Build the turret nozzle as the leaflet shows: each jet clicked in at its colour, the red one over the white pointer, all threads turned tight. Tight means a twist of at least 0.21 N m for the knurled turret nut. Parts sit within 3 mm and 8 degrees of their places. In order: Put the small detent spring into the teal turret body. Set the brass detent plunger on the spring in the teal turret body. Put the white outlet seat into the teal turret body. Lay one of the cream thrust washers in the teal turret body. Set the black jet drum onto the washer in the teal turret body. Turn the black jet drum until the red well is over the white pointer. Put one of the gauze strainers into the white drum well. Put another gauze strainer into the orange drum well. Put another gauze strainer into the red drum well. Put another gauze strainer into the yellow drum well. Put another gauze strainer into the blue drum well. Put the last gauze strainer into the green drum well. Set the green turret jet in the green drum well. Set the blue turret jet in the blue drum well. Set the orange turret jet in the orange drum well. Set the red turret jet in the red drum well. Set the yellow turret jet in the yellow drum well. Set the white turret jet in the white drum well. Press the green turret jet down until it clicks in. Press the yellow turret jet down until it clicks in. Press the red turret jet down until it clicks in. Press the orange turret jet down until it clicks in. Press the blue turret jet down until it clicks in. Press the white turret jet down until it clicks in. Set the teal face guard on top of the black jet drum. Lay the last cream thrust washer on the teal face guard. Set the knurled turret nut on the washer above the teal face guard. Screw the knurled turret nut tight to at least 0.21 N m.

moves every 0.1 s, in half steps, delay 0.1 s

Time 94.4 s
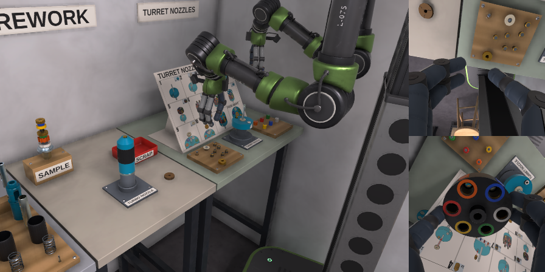C527 R557587567500600499504499400074t500454645i512546647m488545647e628564512 L513607483500600499561501580028t500523645i512478646m488478647e569565417

hold
hold
hold
hold
hold
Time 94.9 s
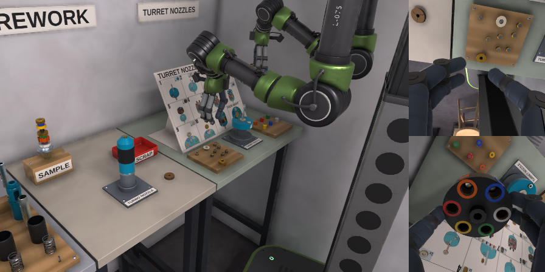C527 R557587567500600500503500400074t500454645i512546647m488545647e628564512 L513608484500600500562500579028t500523645i512478646m488478647e569565418

E502500
E517500
E545500
E578500
E609500
